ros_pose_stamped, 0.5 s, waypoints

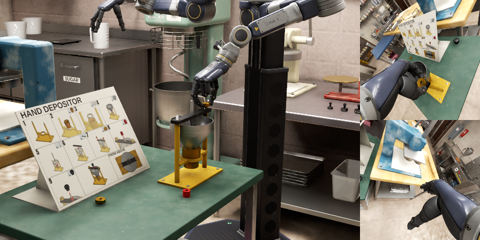R 483 -238 1198, 0 0 -100, 100 0 0, 96, tips 15 -12 123, 21 106 124, 4 106 125, -13 107 122, -28 104 102. L 376 360 1011, 0 -1 -100, -100 5 0, 21, tips 15 -28 124, 23 -64 125, 6 -65 125, -10 -43 56, -22 -41 51. Base. Camera 1233 1873 1419, -44 -86 -26, -89 45 0
right_pose: {position: {x: 0.4826, y: -0.2384, z: 1.1976}, orientation: {x: 0.708, y: 0.706, z: 0.001, w: 0.001}}
right_gripper: {position: 0.0960}
right_thumb: {thumb_x: 0.0150, thumb_y: -0.0120, thumb_z: 0.1231}
right_index: {index_x: 0.0211, index_y: 0.1057, index_z: 0.1242}
right_middle: {middle_x: 0.0040, middle_y: 0.1063, middle_z: 0.1253}
right_ring: {ring_x: -0.0125, ring_y: 0.1067, ring_z: 0.1216}
right_little: {little_x: -0.0281, little_y: 0.1044, little_z: 0.1022}
left_pose: {position: {x: 0.3763, y: 0.3603, z: 1.0113}, orientation: {x: 0.690, y: -0.724, z: 0.002, w: 0.003}}
left_gripper: {position: 0.0213}
left_thumb: {thumb_x: 0.0154, thumb_y: -0.0278, thumb_z: 0.1241}
left_index: {index_x: 0.0235, index_y: -0.0636, index_z: 0.1246}
left_middle: {middle_x: 0.0058, middle_y: -0.0646, middle_z: 0.1250}
left_ring: {ring_x: -0.0099, ring_y: -0.0431, ring_z: 0.0562}
left_little: {little_x: -0.0217, little_y: -0.0415, little_z: 0.0514}
base: {forward: 0.0000, left: 0.0000, turn_left: 0.000}

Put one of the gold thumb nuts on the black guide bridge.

right_pose: {position: {x: 0.4832, y: -0.2386, z: 1.1972}, orientation: {x: 0.708, y: 0.706, z: 0.001, w: 0.001}}
right_thumb: {thumb_x: 0.0149, thumb_y: -0.0120, thumb_z: 0.1231}
left_pose: {position: {x: 0.3762, y: 0.3608, z: 1.0114}, orientation: {x: 0.822, y: -0.569, z: -0.001, w: 0.004}}
left_gripper: {position: 0.0305}
left_thumb: {thumb_x: 0.0154, thumb_y: -0.0229, thumb_z: 0.1245}
left_index: {index_x: 0.0234, index_y: -0.0685, index_z: 0.1247}
left_middle: {middle_x: 0.0058, middle_y: -0.0684, middle_z: 0.1251}
left_ring: {ring_x: -0.0101, ring_y: -0.0430, ring_z: 0.0559}
left_little: {little_x: -0.0211, little_y: -0.0406, little_z: 0.0522}
base: {forward: 0.0001, left: -0.0001, turn_left: 0.000}
